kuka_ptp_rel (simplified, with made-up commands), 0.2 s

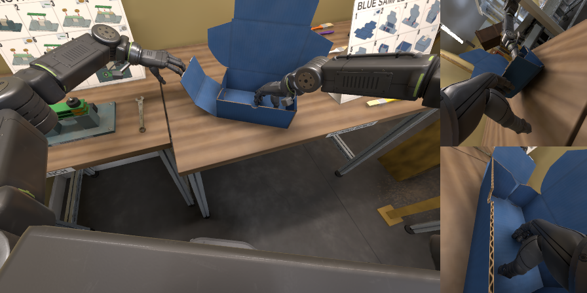R joints 102 35 -124 89 101 -27 1, 586 -103 14, 1 0 -100, 66 75 0, 59, tips 12 3 105, 17 74 105, 3 75 105, -10 76 102, -23 76 91. L joints 80 44 -84 55 145 -68 -97, 627 220 78, 23 -38 -90, 0 92 -39, 72, tips 13 3 105, 18 -81 105, 3 -82 105, -10 -82 102, -23 -79 90. Torso joints 690. Base. Head 6 57. Camera 120 9 467, 54 5 -84, 10 -99 0

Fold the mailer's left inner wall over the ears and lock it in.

R: GRIP(58.6)
L: PTP_REL {A1 0.78, A2 -1.76, A3 1.26, A4 3.02, A5 -0.57, A6 1.39, A7 4.10}
